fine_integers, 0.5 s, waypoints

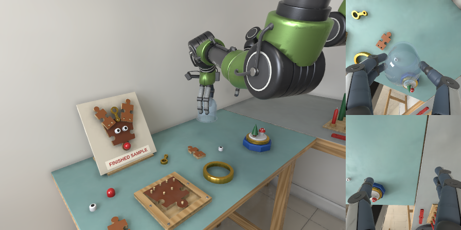R 616 -222 164, 0 0 -100, 26 -97 0, 126, tips 0 -75 146, 12 74 147, -12 74 147. L 545 58 160, 0 1 -100, 58 -81 -1, 66, tips 0 42 145, 12 -41 146, -12 -41 146. Base. Camera -72 564 439, 81 -46 -36, -51 -86 -4
61613,-22185,16396,-31120,-4108,-19,12610,0,-7485,14559,1151,7364,14673,-1152,7364,14674,54533,5763,15988,-29841,-9555,-72,6602,0,4168,14519,1152,-4147,14649,-1151,-4141,14639,0,0,0

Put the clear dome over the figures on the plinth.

61614,-22193,16388,-31131,-4108,-15,12610,0,-7483,14560,1152,7360,14675,-1152,7360,14675,42266,-9602,16082,-30289,-8156,25,5152,0,2986,14427,1152,-3181,14562,-1151,-3072,14548,26,-10,-2
